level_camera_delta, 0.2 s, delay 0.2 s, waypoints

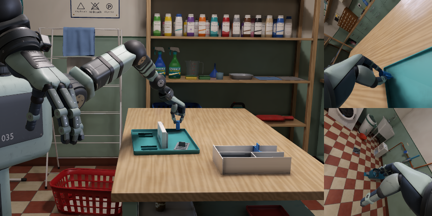R -159 136 540, 0 100 0, 84 0 -54, 81, tips 13 -10 103, 18 89 104, 3 90 105, -11 90 102. L 74 361 1611, 1 100 0, -85 1 -53, 6, tips 12 -25 104, 13 -51 105, 6 -37 55, -9 -34 50. Base. Camera 419, 0 19 98, 100 -1 0

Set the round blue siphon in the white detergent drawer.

R500500500500500500500 L500485499500499500494t501492498i501507498m500500500r500500500 B500499500
